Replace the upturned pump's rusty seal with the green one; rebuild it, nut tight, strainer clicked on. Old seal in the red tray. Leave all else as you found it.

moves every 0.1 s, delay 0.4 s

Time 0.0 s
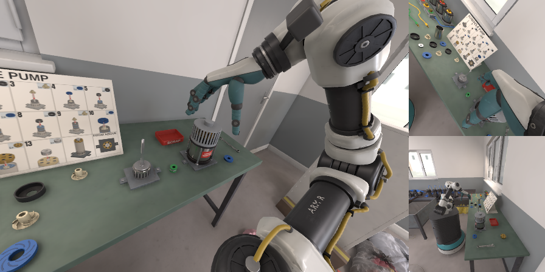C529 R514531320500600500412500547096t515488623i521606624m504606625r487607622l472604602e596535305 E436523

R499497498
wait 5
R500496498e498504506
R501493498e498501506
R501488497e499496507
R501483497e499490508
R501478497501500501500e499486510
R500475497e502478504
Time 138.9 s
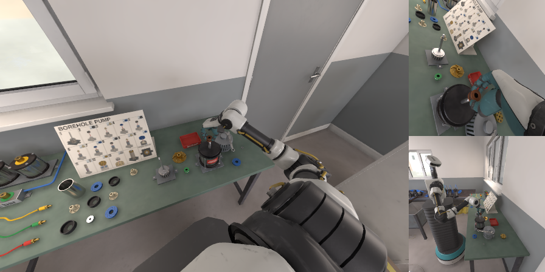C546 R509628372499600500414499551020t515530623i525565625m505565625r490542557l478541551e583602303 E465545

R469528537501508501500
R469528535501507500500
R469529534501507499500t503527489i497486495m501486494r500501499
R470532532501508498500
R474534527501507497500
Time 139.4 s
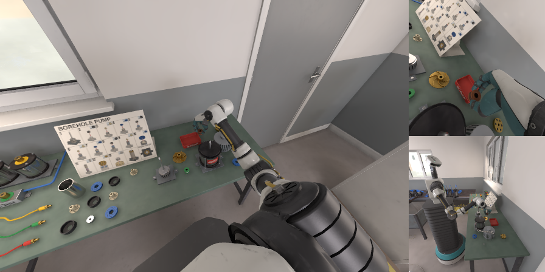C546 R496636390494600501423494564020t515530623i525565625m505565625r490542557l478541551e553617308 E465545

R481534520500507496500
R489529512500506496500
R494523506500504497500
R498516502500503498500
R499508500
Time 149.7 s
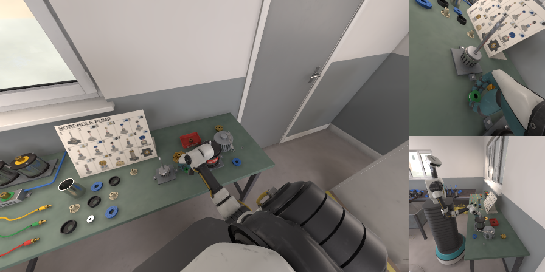C546 R477676353500600500409500542021t515528624i524564625m506564625r490543556l478542551e533636273 E465545

R517450508498499506500
R524449511499499504500
R529450513
R531452516501500499500
R532455518501501497500
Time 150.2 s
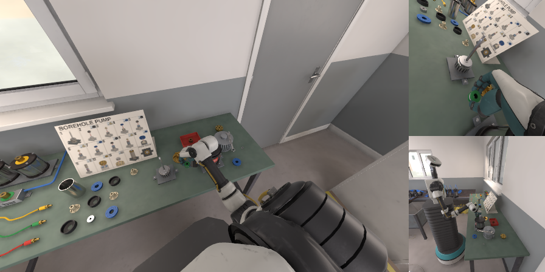C546 R479661354494600498409496540021t515528624i524564625m506564625r490543556l478542551e539635278 E465545

R533458519501501496500
R533464519499502496500
R531471519499502496500
R527480516499501497500
R520489512501500498500
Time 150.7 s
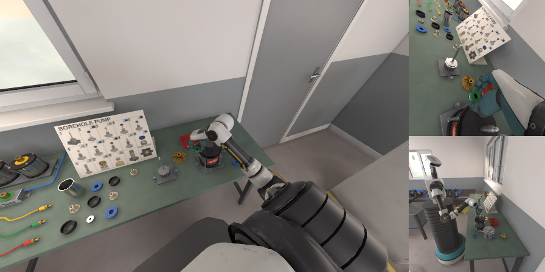C546 R497636363495600499409496541021t515528624i524564625m506564625r490543556l478542551e569618298 E465545

R513496507
R506500503
R501501501501500500500
R499500500
hold
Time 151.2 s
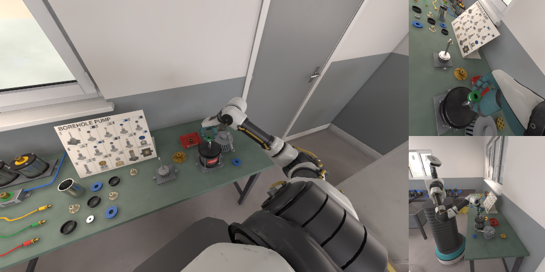C546 R509627370500600499409500542021t515528624i524564625m506564625r490543556l478542551e584600305 E465545

hold
R500503498t503531488i497485495m500485493
R501507498t504538482i497481492m500481490
R500508498
R499508499t504539481i497479492m499479490
R499511499t505539481
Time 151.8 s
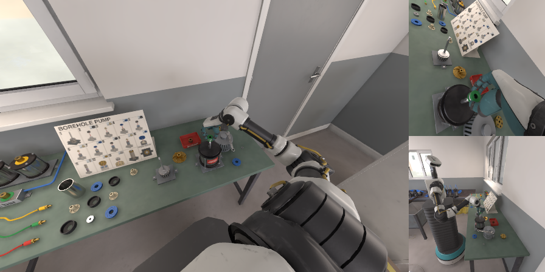C546 R510628370500600500409500542021t515528624i524564625m506564625r490543556l478542551e585599304 E465545

R499513499t504534485i496483494m498481491r500501500
R499510499
R499506500
Rt506537482i496480492m498479490
Rt506539481i496479492m498478490
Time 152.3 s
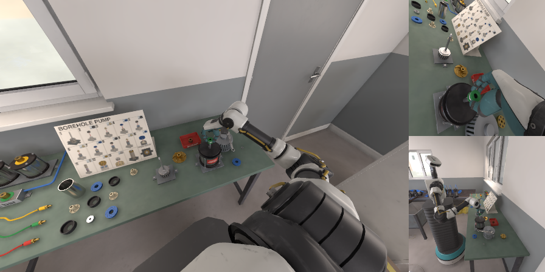C546 R510633370500600500409500542020t515529624i526563625m508565625r490543556l478542551e584601303 E465545

hold
hold
R499507499
R499513499
R499518499
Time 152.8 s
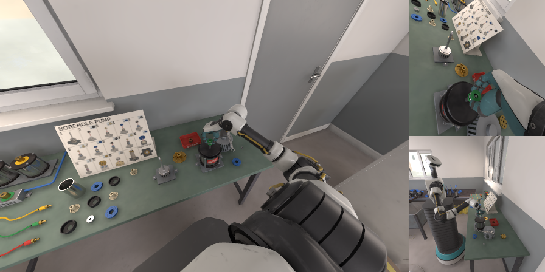C546 R510635370500600500409500542019t515529624i525563625m505564625r490543556l478542551e583604302 E465545

R499520499
R499521499
R499520499
R499520499
R499519499
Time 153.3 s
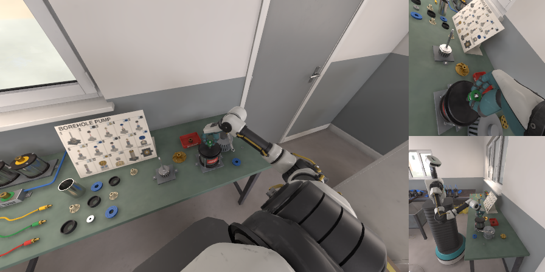C546 R510639370500600501409499542019t515530624i525563625m504563625r490543556l478542551e581607301 E465545

R499515499i495478491
R500513499i495481493m502481491
hold
hold
hold
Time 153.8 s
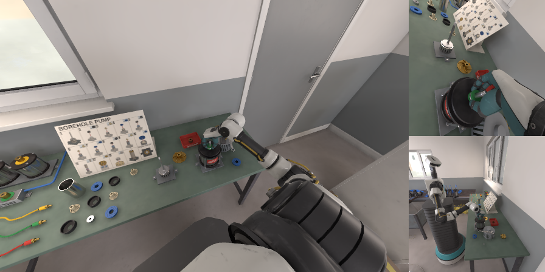C546 R510646371499600501409499542018t516529624i525562625m503563625r490543556l478542551e579611298 E465545

hold
R499507498
R499502498
R499501498
R499500498t502530488i497484494m499484493
Rt500511497i499494498m500494498
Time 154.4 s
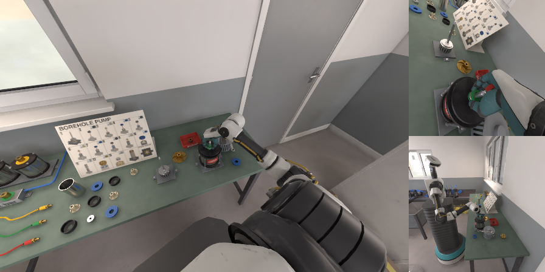C546 R510646371499600501409499542020t517529624i525563625m506564625r490543556l478542551e578611299 E465545

Rt500499500i500501500m500501500
R499500498t500497500i500503500m501503500
Rt500495500i500505500m500505500
Rt500488500i500513500m500513500r500498503l501498502
Rt499488500i499514499m500514499r500499503l500499503
Rt499489500i498513499m501512499r500498506l501498506
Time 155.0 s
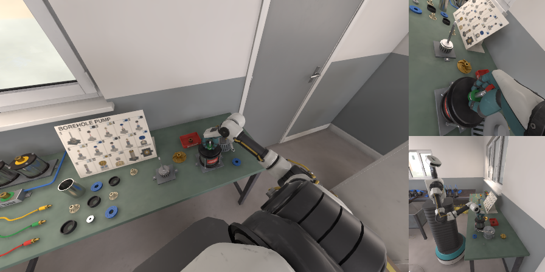C546 R510646370500600500409499542022t516528624i525564626m506564626r490543556l478542551e579611298 E465545

Rt498494500i499504500r500499504l500500504
Ri500498500m500498500l500500502
Rt499499501i500496501m500495501r500500502l500500502
Rt499500500i500497500r500500502
Rt499501500i500498500r500500502
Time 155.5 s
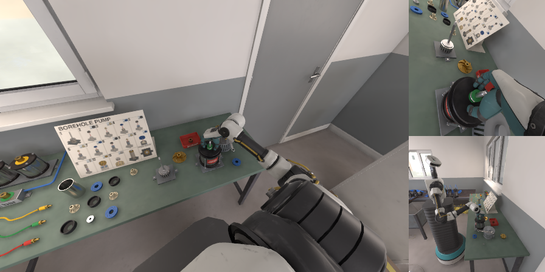C546 R510646370500600500409500542049t516515624i524579625m506580625r490542560l478540554e579611298 E465545

Rt500513499i500494500m500495499
Rt502530494i499487498m499487497r500500499l501500498
Rt504540488i498481496m499482494r500500497
R499497500t500492501i500506500m500505501r500500502l500500501
R498489500t500484502i501510501m501510502r500500502
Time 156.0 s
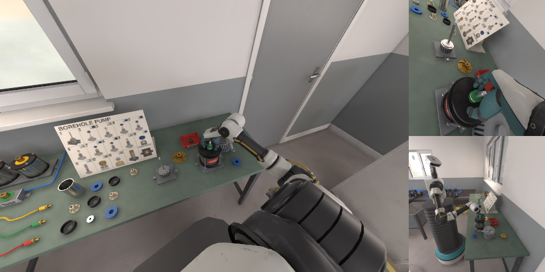C546 R510646370500600500409500542048t514514624i524576625m507577625r490541564l478540558e579611298 E465545

R498480500t499482502i501511501m501511502
R499473499t500492501i500504501m500504501r500500501
R499469499t500500501i500499500m500499500
R499473499t500503500i500498500l501499501
R499480499
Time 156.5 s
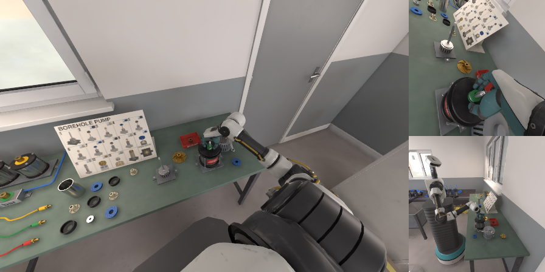C546 R510644370500600500409500542041t515519624i524576625m506576625r490541565l478540559e580610298 E465545

R499488499
R499492500
hold
hold
hold
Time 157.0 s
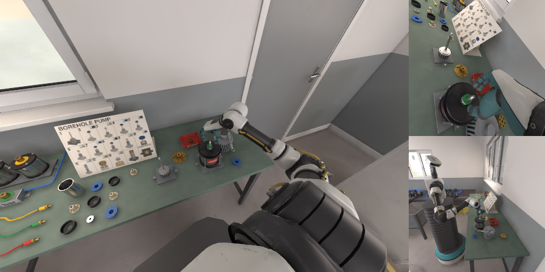C546 R510632370500600500409500542044t515517624i524576625m507576625r490541566l479539560e585601303 E465545

R499499499
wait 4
R497496508502500500500t500503500i500498500m500498500
R494495518505501501500t501516497i499492499m499492498r500500498l500501498
R482500527508502505500t500506499i500497499m500497499r500499500l500500499
R470509529510503507500t501519495i499489498m500490497r500500498l500500498
R459519522509503508500t499494502i500501501m500501502r500500501l500500501
